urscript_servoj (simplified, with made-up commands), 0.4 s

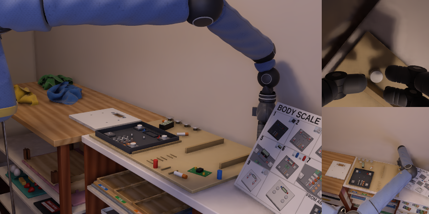R joints 96 36 -124 61 -65 17 -101, 944 -489 53, 0 -3 -100, -79 -61 2, 21, tips 0 -22 158, 15 21 160, -15 21 160. Torso joints 805. Base. Camera -240 -1405 588, 59 77 -26, 80 -61 2
servoj([1.6681, 0.6333, -2.1671, 1.0597, -1.1398, 0.2886, -1.7589])
rq_move(221)
set_thumb([0.000, -0.022, 0.158])
set_index([0.015, 0.021, 0.160])
set_middle([-0.015, 0.021, 0.160])
set_torso([0.805])
set_base([0.000, 0.000, 0.0000])

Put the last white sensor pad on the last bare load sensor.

servoj([1.6334, 0.6447, -2.1443, 1.1078, -1.1151, 0.1676, -1.5915])
